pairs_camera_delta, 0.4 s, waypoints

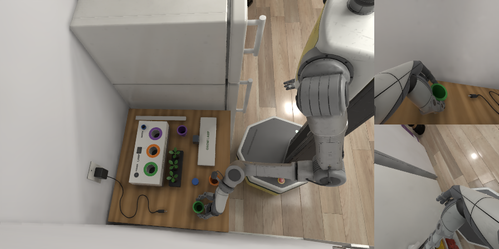R 557 -220 1373, -91 27 32, 27 -21 94, 104, tips 9 -10 133, 25 112 135, 7 113 135, -11 113 131. L 52 356 1062, -70 33 63, -11 -92 37, 28, tips 13 -19 134, 16 -79 135, 7 -47 76, -11 -43 67. Base. Camera 2046, -13 -38 -92

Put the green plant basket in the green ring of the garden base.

R: position x=+0 y=+0 z=+0 thumb thumb_x=+0 thumb_y=+0 thumb_z=+0 index index_x=+0 index_y=+0 index_z=+0 middle middle_x=+0 middle_y=+0 middle_z=+0 ring ring_x=+0 ring_y=+0 ring_z=+0 | L: position x=-1 y=-2 z=-5 grip=-15 thumb thumb_x=+1 thumb_y=-12 thumb_z=-2 index index_x=+1 index_y=+12 index_z=-2 middle middle_x=+0 middle_y=+0 middle_z=-5 ring ring_x=+0 ring_y=-1 ring_z=-5 | base forward=+0 left=+0 turn_left=+0.0
